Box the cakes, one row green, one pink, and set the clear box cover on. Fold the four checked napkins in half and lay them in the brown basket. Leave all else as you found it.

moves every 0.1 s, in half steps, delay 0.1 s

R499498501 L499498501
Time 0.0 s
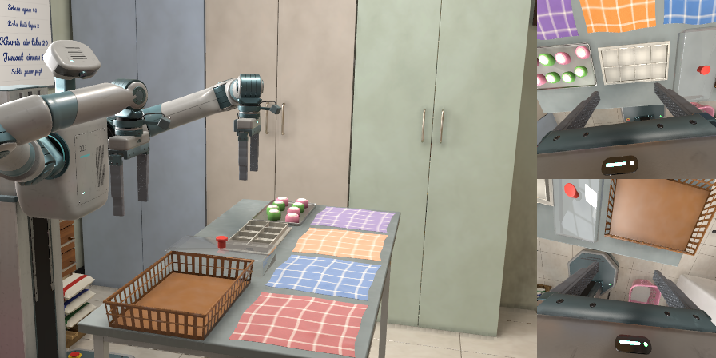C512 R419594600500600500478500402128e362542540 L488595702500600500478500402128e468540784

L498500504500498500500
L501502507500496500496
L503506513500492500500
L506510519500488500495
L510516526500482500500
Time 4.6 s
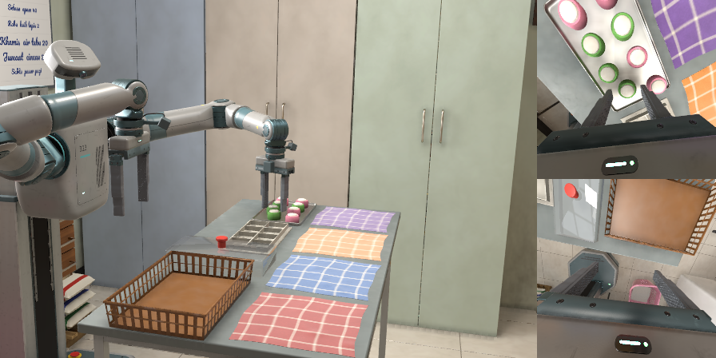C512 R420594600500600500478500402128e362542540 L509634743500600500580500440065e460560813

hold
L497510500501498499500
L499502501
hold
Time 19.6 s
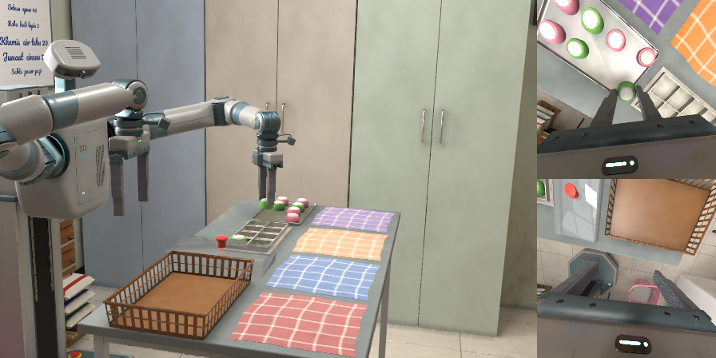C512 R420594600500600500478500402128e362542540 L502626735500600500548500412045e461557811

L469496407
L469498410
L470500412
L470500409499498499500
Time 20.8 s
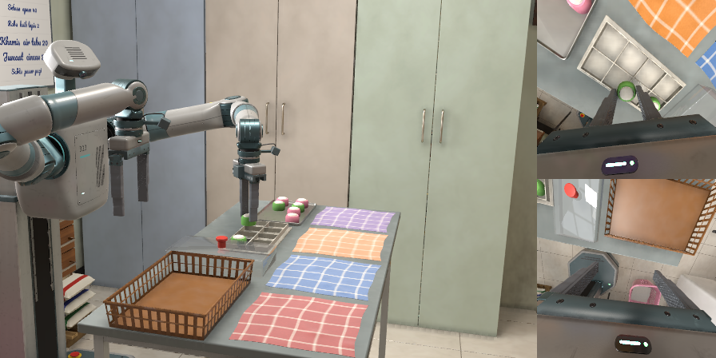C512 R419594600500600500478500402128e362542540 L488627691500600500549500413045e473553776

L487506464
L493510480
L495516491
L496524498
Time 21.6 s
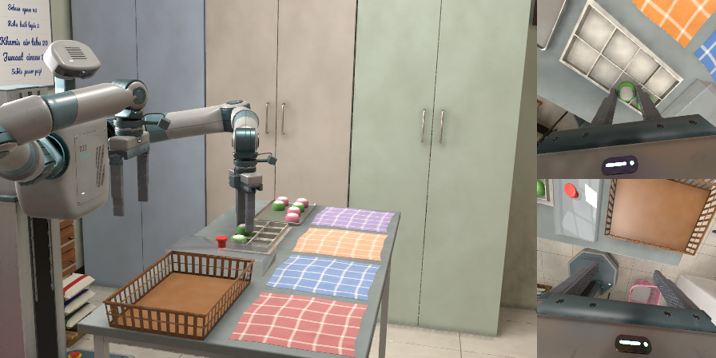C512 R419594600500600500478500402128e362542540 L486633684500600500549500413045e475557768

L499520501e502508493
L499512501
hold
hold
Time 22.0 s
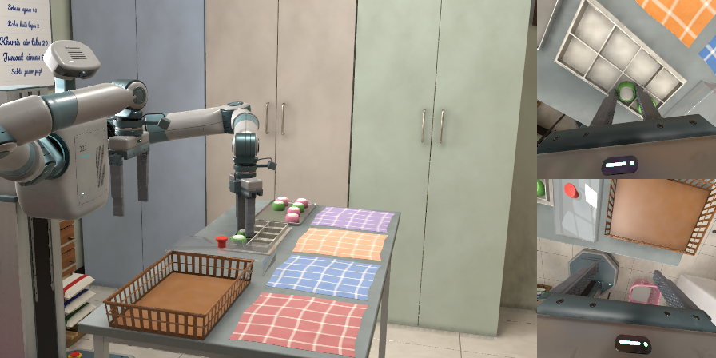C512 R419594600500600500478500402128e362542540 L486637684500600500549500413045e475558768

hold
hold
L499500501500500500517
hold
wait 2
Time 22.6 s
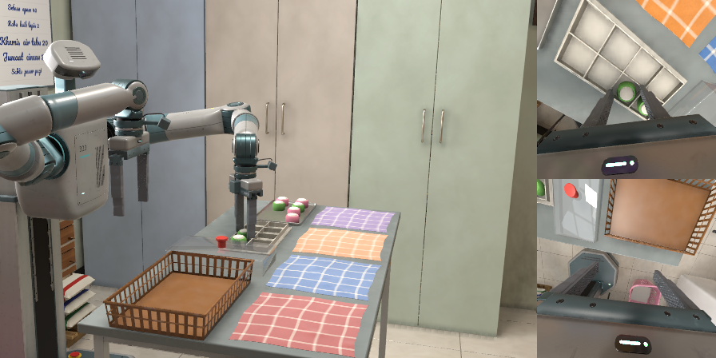C512 R419594600500600500478500402128e362542540 L486637684500600500549500413062e475558768

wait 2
L500486503
L500472503
L500460503
L498456504
L501464513
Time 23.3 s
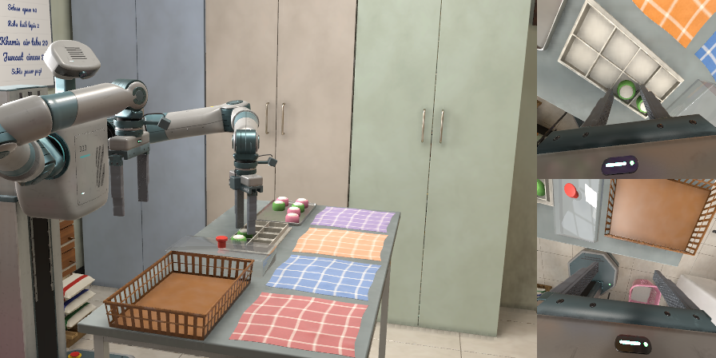C512 R419594600500600500478500402128e362542540 L486633684500600500549500413062e475557768

L504474523
L510484542
L518488559
L522490579
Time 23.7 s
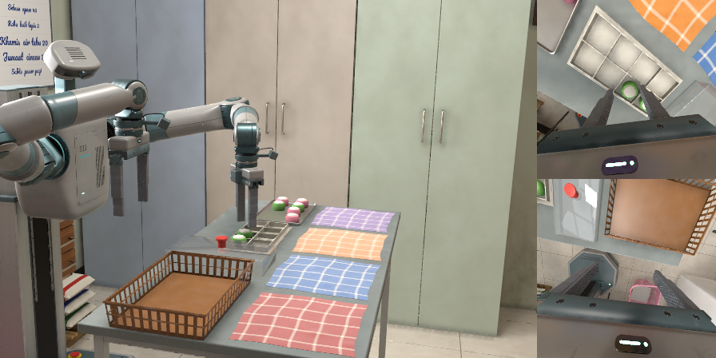C512 R419594600500600500478500402128e362542540 L487629688500600500549500413062e474555771

L528492595
L530492609e479502591
L534494617e474502595
L535494621e470502596
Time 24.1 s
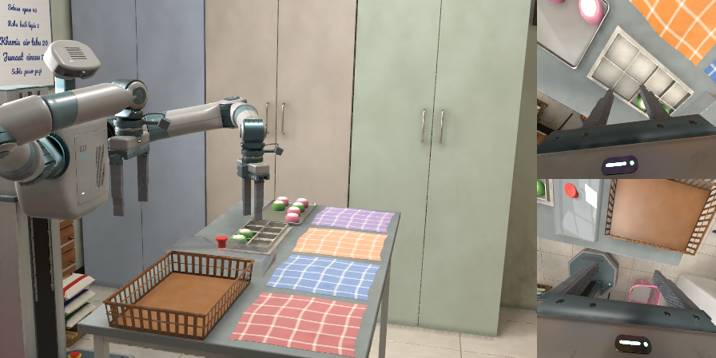C512 R419594600500600500478500402128e362542540 L492628703500600500549500413062e472555783

L535496624
L534496620
L533498615
L533498612
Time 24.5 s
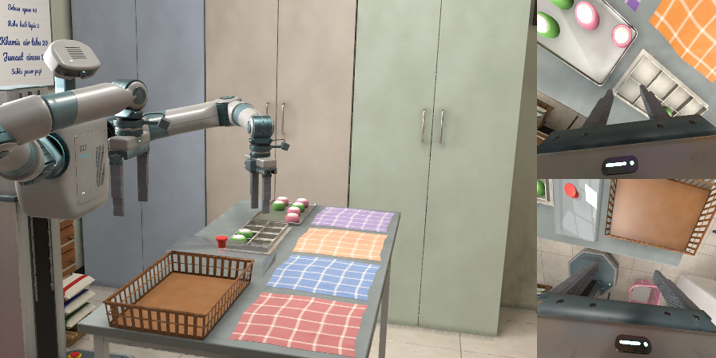C512 R419594600500600500478500402128e362542540 L497627721500600499549499413062e467556799

L532498611
L534500614e463510567
L535500618e461510567
L537502623e461506561
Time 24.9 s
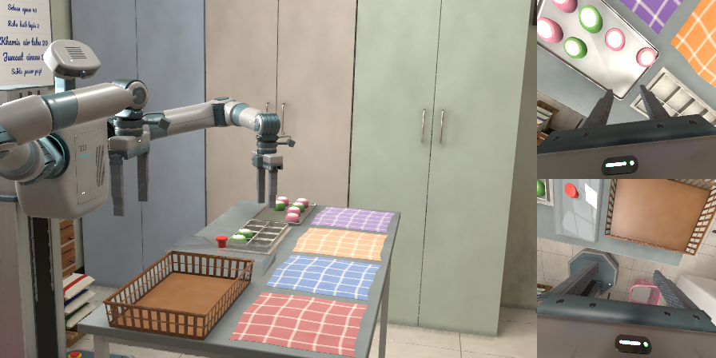C512 R419594600500600500478500402128e362542540 L503627739500600500549500413062e461558811

L535502624
L534504620
L531504614
L528506601
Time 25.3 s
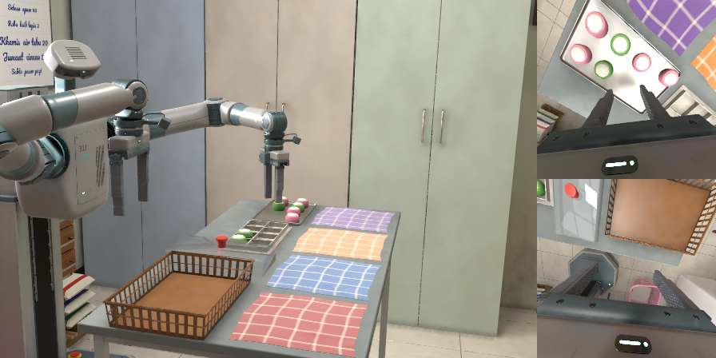C512 R419594600500600500478500402128e362542540 L509628758500600499549499413062e454559822

L523506586
L519506566
L513506548
L508508527
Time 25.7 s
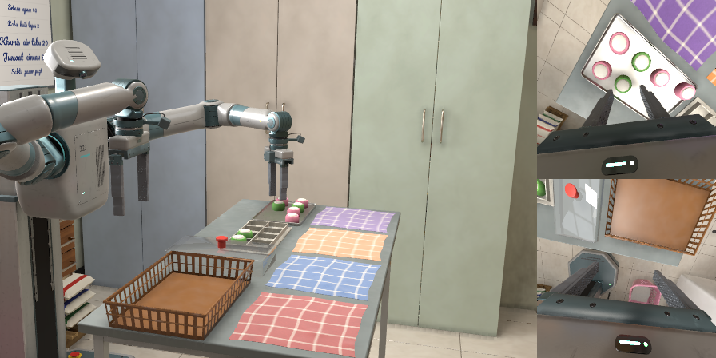C512 R420594600500600500478500402128e362542540 L513629771500600500549500413062e449561828

L503512513
L500518506
L499524501500502500500
L499528501
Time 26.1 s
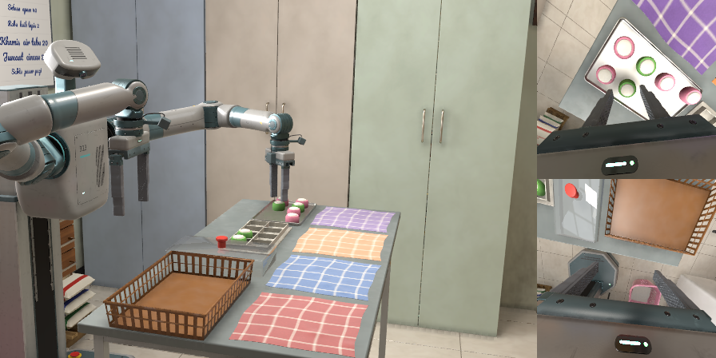C512 R420594600500600500478500402128e362542540 L514632774500600500549500413062e449562829

L499528501
L499522501
L497516500
hold
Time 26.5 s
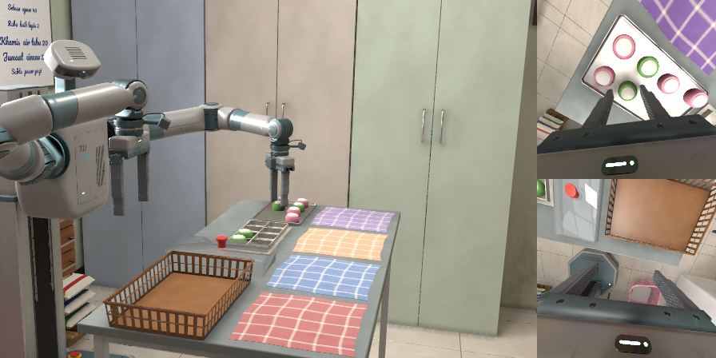C512 R420594600500600500478500402128e362542540 L514636774500600500548500412062e449564829

L497504500
hold
hold
hold
L499498501500500500497
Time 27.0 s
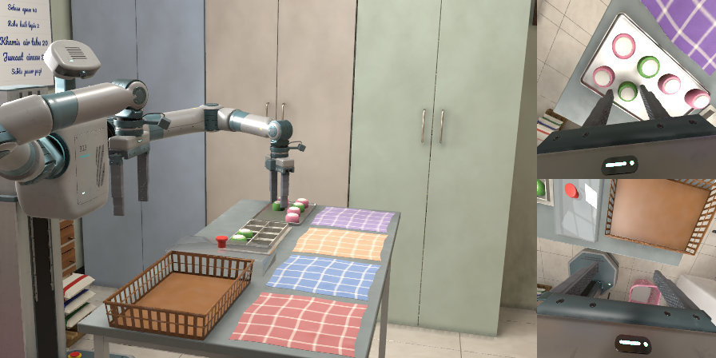C512 R420594600500600500478500402128e362542540 L514637774500600500548500412062e449565829

L499498501500500500496
hold
L499498499500500500497
hold
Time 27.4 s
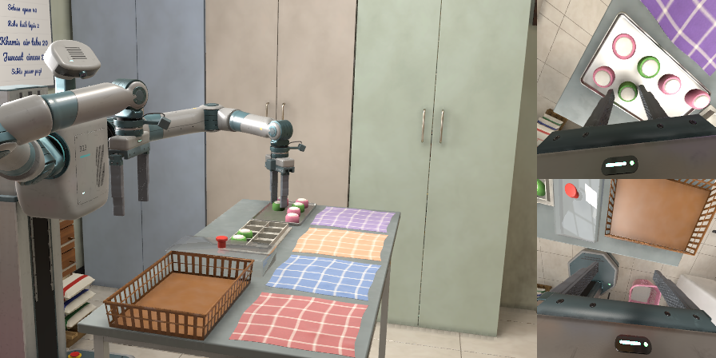C512 R420594600500600500478500402128e362542540 L514637774500600500548500412055e449565829

L499498499500500500497
hold
L499498501500500500497
hold
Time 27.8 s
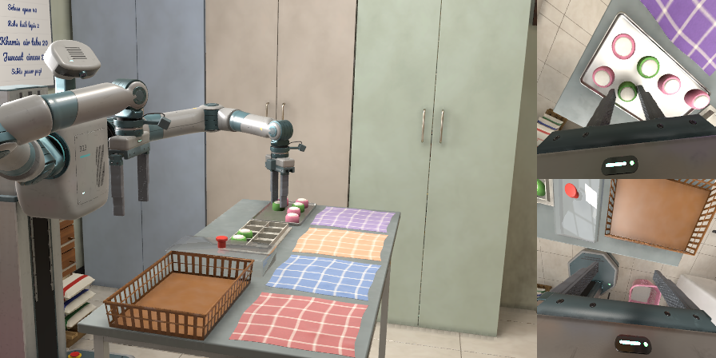C512 R420594600500600500478500402128e362542540 L514637774500600500548500412049e449565829

L499498501500500500497
hold
L497498500501500499497
hold
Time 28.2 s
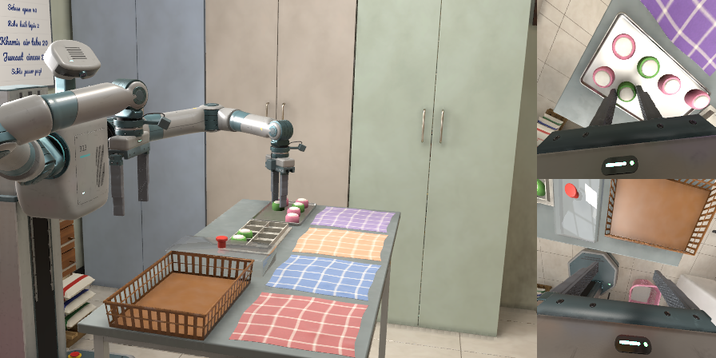C512 R420594600500600500478500402128e362542540 L514637774500600500548500412045e449565829

hold
hold
hold
L499490501
L499480501
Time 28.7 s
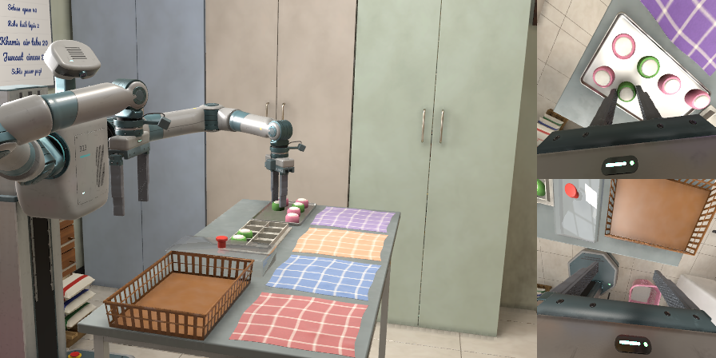C512 R420594600500600500478500402128e362542540 L514637774500600500548500412045e449565829

L499466501e502482496
L499456499
L499452499
L497458497
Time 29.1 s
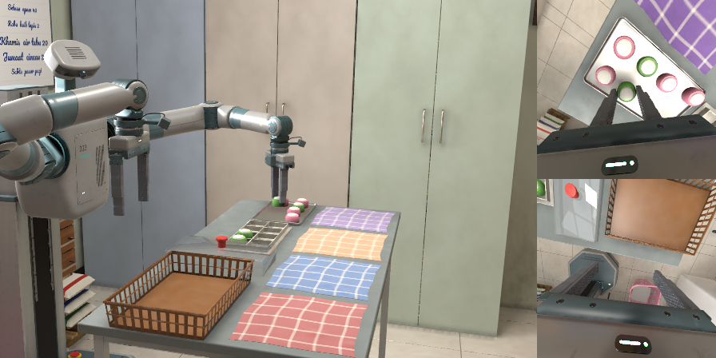C512 R420594600500600500478500402128e362542540 L514632774500600500548500412045e449563829

L496468493
L494478484
L488484468
L483488454
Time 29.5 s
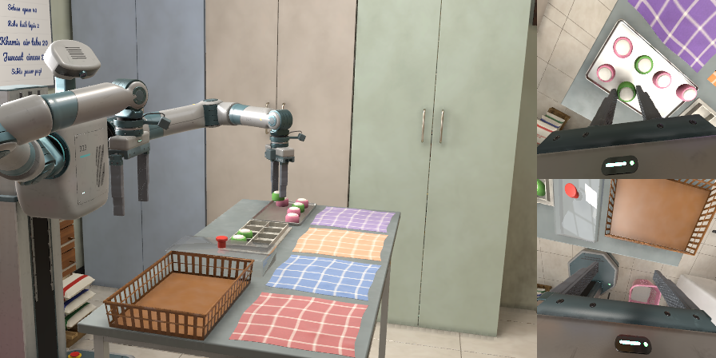C512 R420594600500600500478500402128e362542540 L513627772500600500548500412045e449561829

L477490435
L474490422499500501500
L470492412e529488461
L468492403e532488455
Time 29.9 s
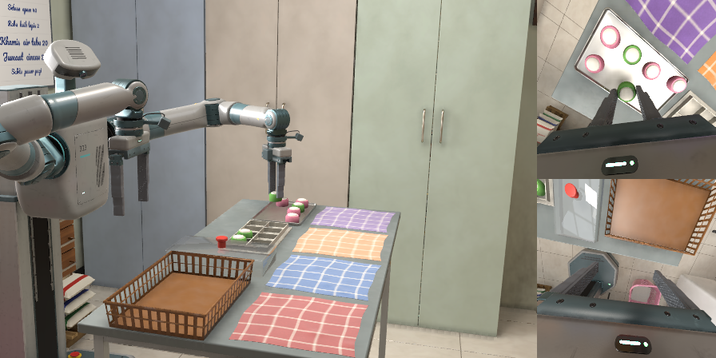C512 R420594600500600500478500402128e362542540 L510626762500600500548500412045e452560825

L466494402e534488451
L466494399e536490447
L468494403e536490444
L467496406e535488443
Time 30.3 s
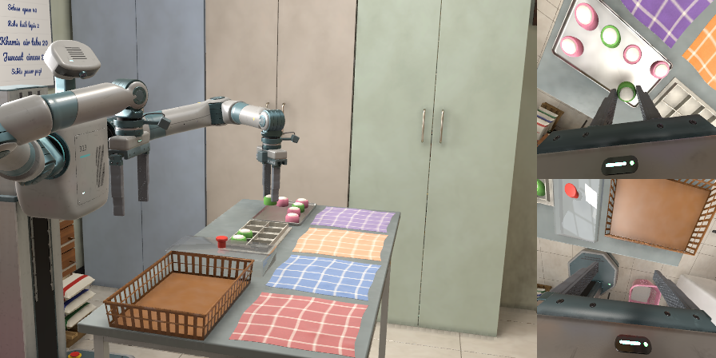C512 R420594600500600500478500402128e362542540 L505625747500600500548500412045e457558818

L469496410
L469498410
L469498407
L468500403500498500500
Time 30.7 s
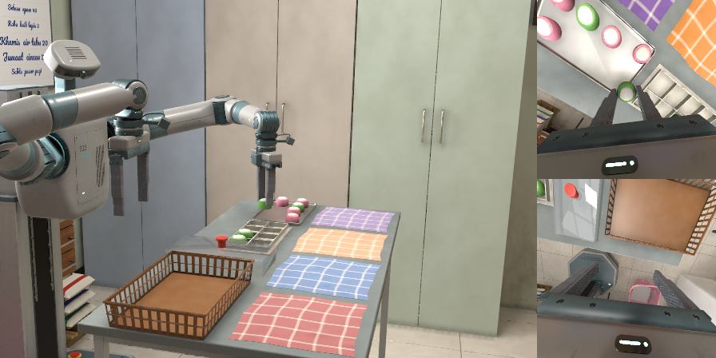C512 R419594600500600500478500402128e362542540 L501625732500600500548500412045e462556809

L466502402
L465502400
L466504404497500500500e529494424
L467504409
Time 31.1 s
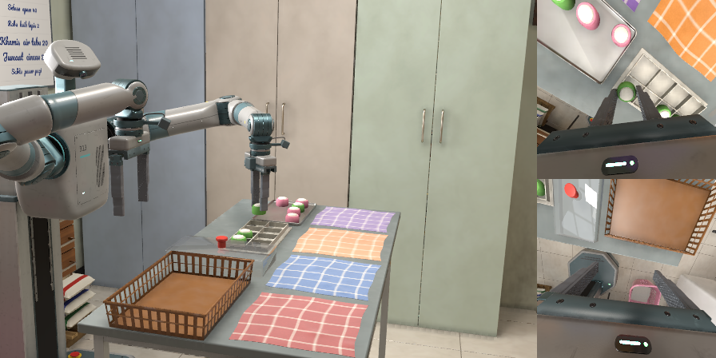C512 R419594600500600500478500402128e362542540 L496626716500600501549501413045e467555798

L471504419
L476504431
L482506446
L487508461
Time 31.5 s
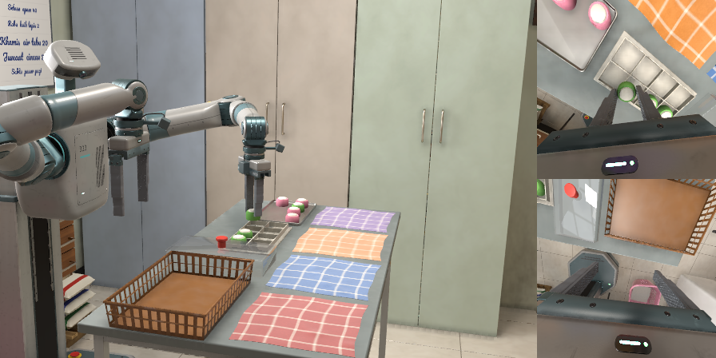C512 R419594600500600500478500402128e362542540 L491627703500600500549500413045e471554787

L491512478
L495516491
L497522497
L499528501
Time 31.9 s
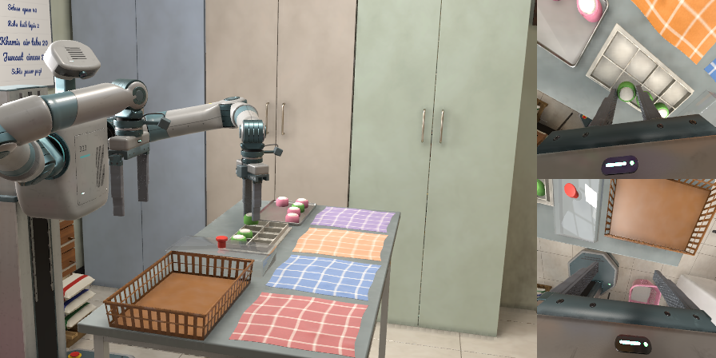C512 R419594600500600500478500402128e362542540 L490629699500600500549500413045e472555783

L499532501
L497532503
L497528503
L499520501
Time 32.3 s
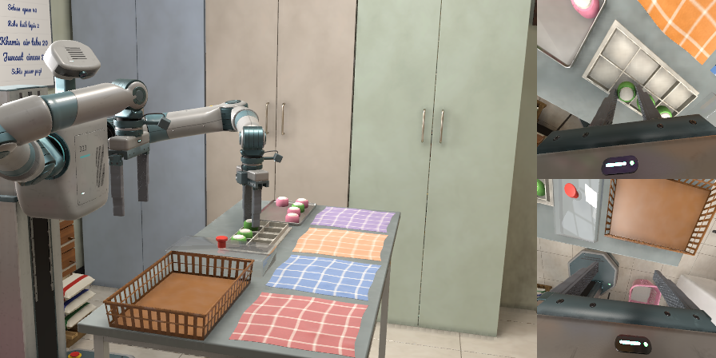C512 R419594600500600500478500402128e362542540 L490634699500600499549500413045e473558783

L499512501
hold
hold
hold
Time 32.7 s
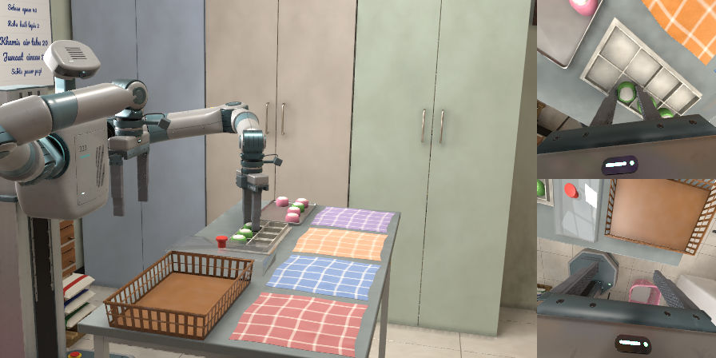C512 R419594600500600500478500402128e362542540 L490636699500600499549500413045e473559783

hold
L500498503500500500518
hold
hold
hold
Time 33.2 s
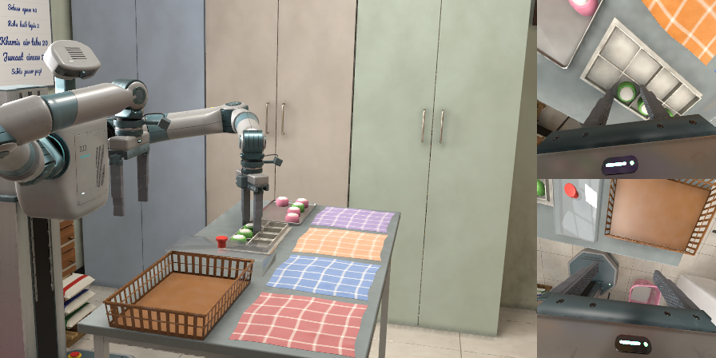C512 R419594600500600500478500402128e362542540 L490636699500600499549500413063e473559783

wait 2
L497488503
L497476503
L497464503
L500460503e496472498
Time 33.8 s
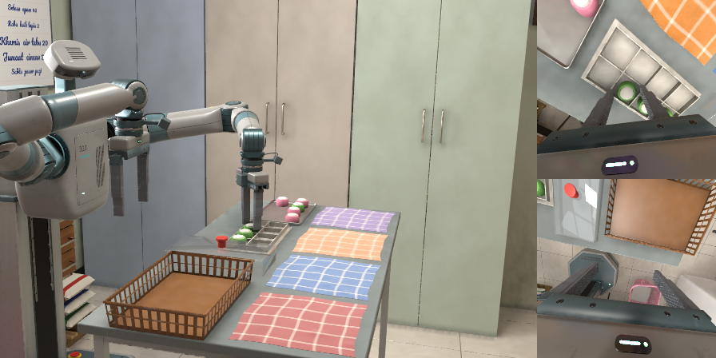C512 R419594600500600500478500402128e362542540 L490634700500600499549500413063e473559783

L504466510e496478504
L511474522
L522484542
L534486563
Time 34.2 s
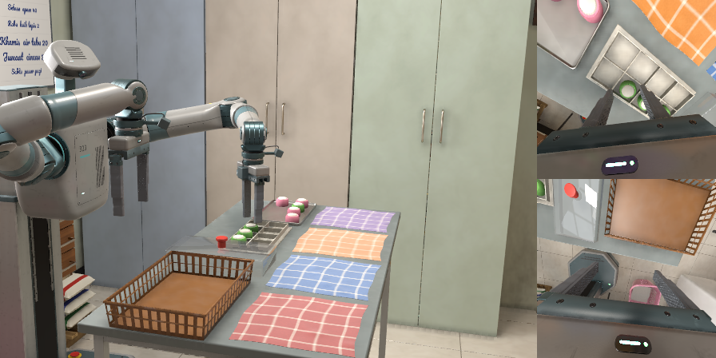C512 R419594600500600500478500402128e362542540 L491629701500600499549500413063e472555784

L545488583
L552490598
L559492608
L561494611501500499500
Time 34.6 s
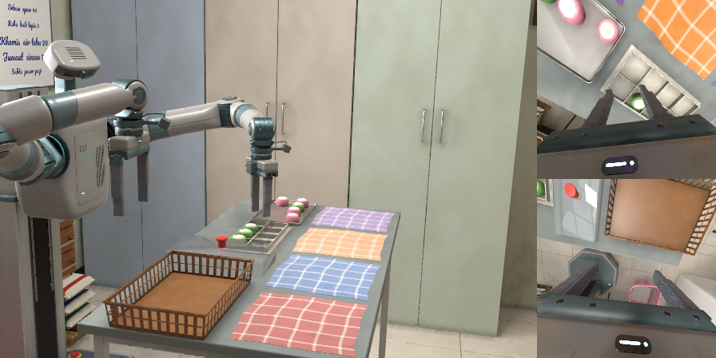C512 R419594600500600500478500402128e362542540 L498628714500600499549499413063e469556792

L561496611e475504559
L560496607
L557498604
L557498604
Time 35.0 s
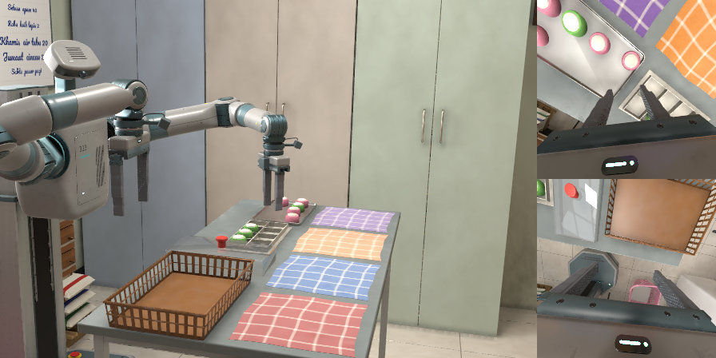C512 R419594600500600500478500402128e362542540 L508627731500600500549500413063e465557803

L559500608
L561502611
L561502611
L560504610
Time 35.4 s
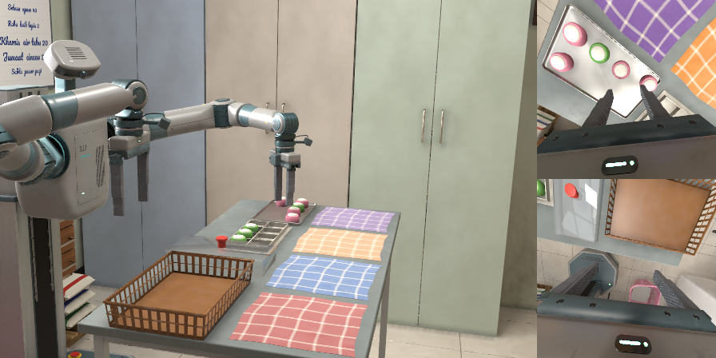C512 R419594600500600500478500402128e362542540 L518628747500600499548500413063e462559811

L555506601e492504515
L548506591e494502511
L538506570e497502505
L528506550e501508501
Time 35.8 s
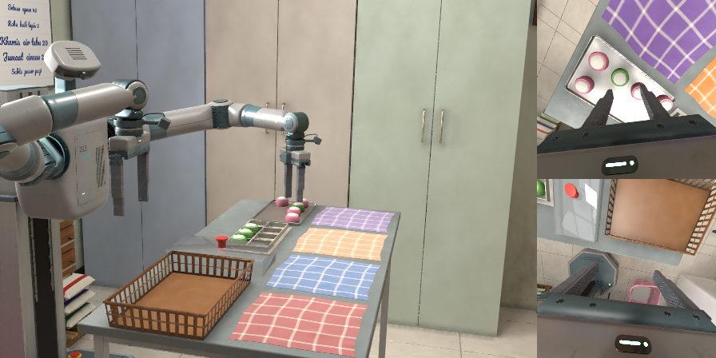C512 R420594600500600500478500402128e362542540 L527629763499600499549500413063e459560815

L515510529
L508514515
L501522507
L500524503
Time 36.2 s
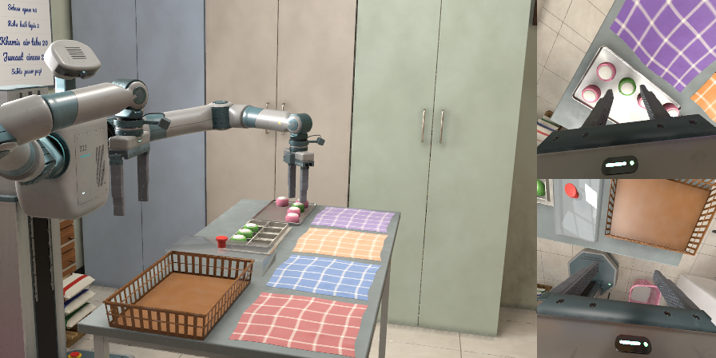C512 R420594600500600500478500402128e362542540 L530631768500600500548500413063e459561816

L499526501
L497526500
L497522500
L497516500
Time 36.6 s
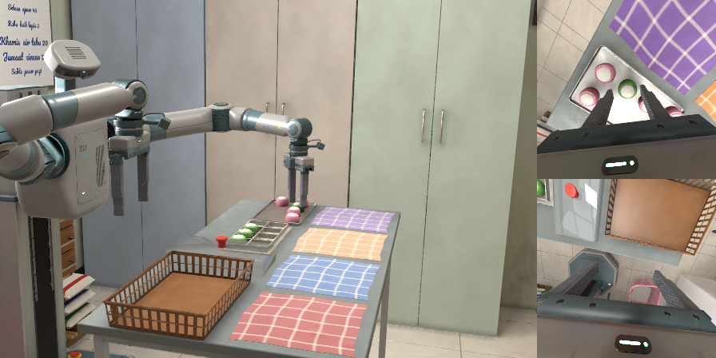C512 R420594600500600500478500402128e362542540 L530635768500600500549500413063e459563816

L499508501
hold
hold
hold
L497498500500500500497
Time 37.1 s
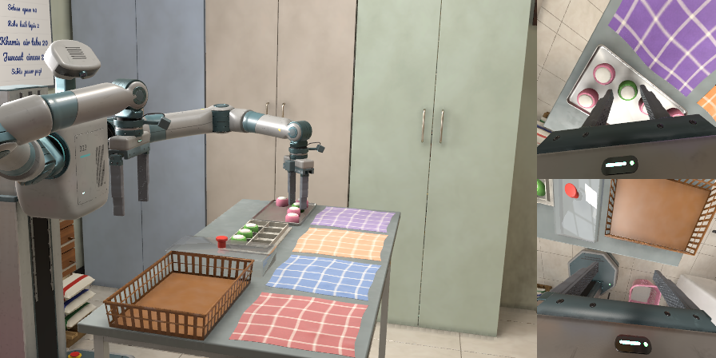C512 R420594600500600500478500402128e362542540 L530637768500600500549500413063e459564816

L497498500500500500496
hold
L497498500500500500497
hold
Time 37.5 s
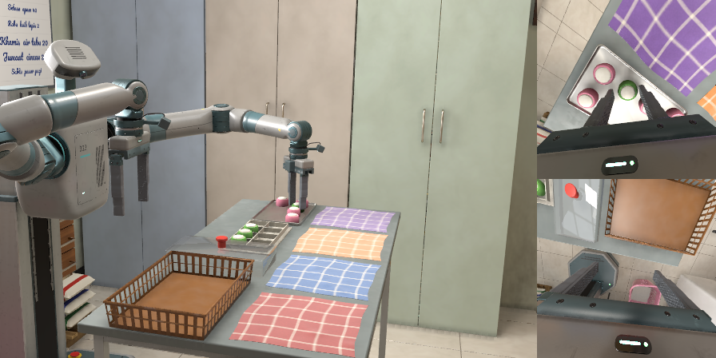C512 R420594600500600500478500402128e362542540 L530637768500600500549500413059e459564816

L499498501500500500497
hold
L499498501500500500497
hold
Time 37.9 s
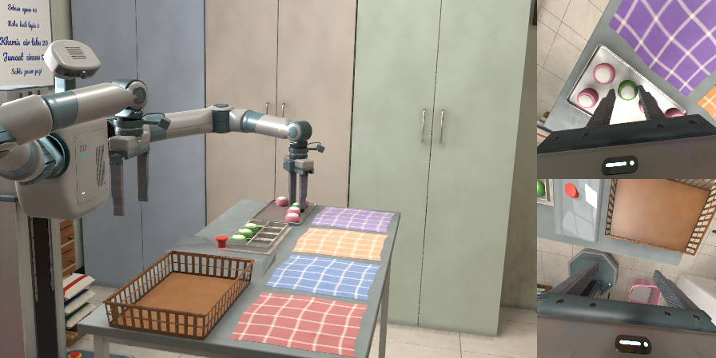C512 R420594600500600500478500402128e362542540 L530637768500600500549500413053e459564816

L499498499500500500497
hold
L497498500500500500497
hold
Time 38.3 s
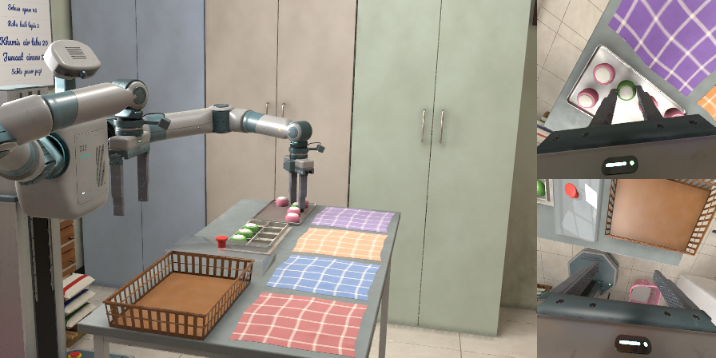C512 R420594600500600500478500402128e362542540 L530637768500600500549500413047e459564816

L499498501
hold
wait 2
L497490500
L497480500
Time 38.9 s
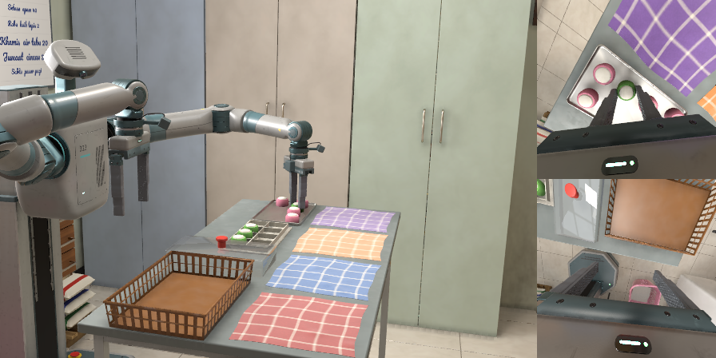C512 R420594600500600500478500402128e362542540 L530637768500600500549500413045e459564816

L497466500
L499456501
L499454501
L497458500
